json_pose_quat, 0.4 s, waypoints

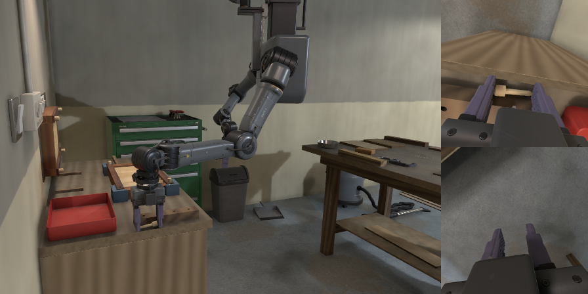R 227 -262 -1, 10 -3 -100, 4 -100 3, 35. L 480 552 16, 0 0 -100, 92 40 0, 57. Base. Camera 272 1517 458, -1 -98 -20, -100 1 2
{"right": {"position": [0.227, -0.262, -0.001], "rotation": [0.015, 0.999, 0.019, 0.047], "gripper": 0.035}, "left": {"position": [0.480, 0.552, 0.016], "rotation": [0.001, -0.548, -0.837, 0.001], "gripper": 0.057}, "base": [0.000, 0.000, 0.000]}

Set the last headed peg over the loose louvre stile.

{"left": {"position": [0.482, 0.546, 0.062], "rotation": [0.001, -0.530, -0.848, -0.001], "gripper": 0.047}}
